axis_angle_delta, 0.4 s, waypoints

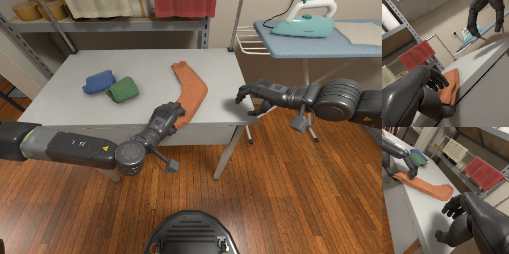R 497 -184 878, 28 27 -92, 65 65 39, 40, tips 15 19 125, 21 74 125, 4 75 125, -13 75 122, -27 77 109. L 480 42 825, 59 -29 -76, -67 34 -66, 43, tips 15 -17 124, 21 -74 125, 4 -77 125, -12 -77 122, -27 -79 110. Base. Head 0 46. Camera 154 -1 1253, 57 0 -82, 0 -100 0

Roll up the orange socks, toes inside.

right position: 0.0 -0.1 0.1; thumb: 0.0 0.0 -0.1; index: 0.0 0.0 0.0; middle: 0.0 0.0 0.0; ring: 0.0 0.1 0.0; little: 0.0 0.0 0.0
left position: -0.4 0.1 0.8; rotation: 0.57 0.82 -0.03 1.0; gripper: 3.1; thumb: 0.0 -0.6 0.0; index: 0.0 0.5 0.0; middle: 0.0 0.7 0.0; ring: 0.0 0.9 0.0; little: 0.0 0.5 0.0
base: 0.0 0.0 0.0
head: 0.0 -0.2
